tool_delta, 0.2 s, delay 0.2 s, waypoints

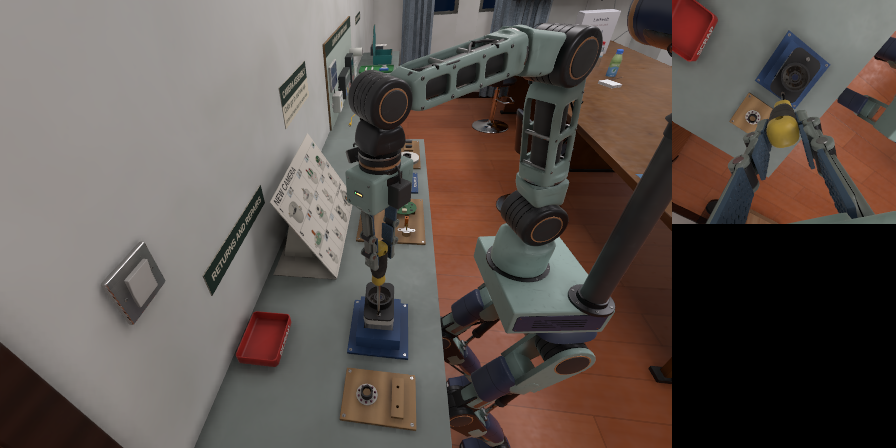R 50 435 468, 1 100 0, 74 -1 68, 31. Base. Camera 731, -4 61 79, 100 7 0

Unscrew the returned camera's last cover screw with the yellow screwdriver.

R500502493500500446469 B500500500
